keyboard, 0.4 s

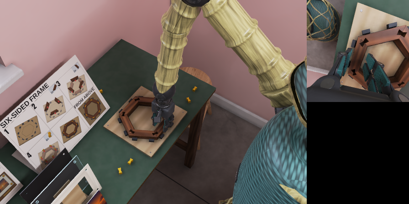R 38 1255 811, -1 100 0, -82 -1 58, 41. Base. Camera 1314, 0 81 59, 100 0 0

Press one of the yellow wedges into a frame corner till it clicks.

> a42 r27 s50 x9
